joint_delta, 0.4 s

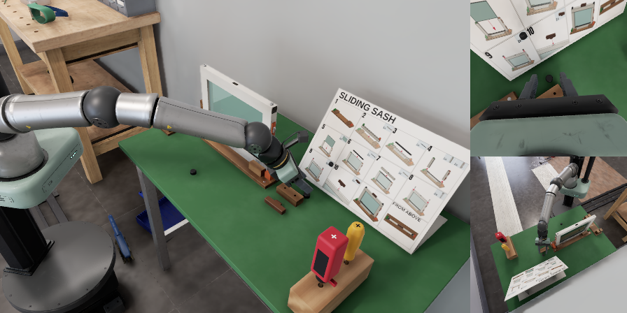R joints 9 70 25 40 -11 35 -21, 896 41 59, 61 22 -77, 34 -94 1, 45. Torso joints 366. Base. Camera 834 -701 742, -14 76 -63, 98 18 0

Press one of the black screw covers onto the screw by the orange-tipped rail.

R497509499490500499500500 B500500500
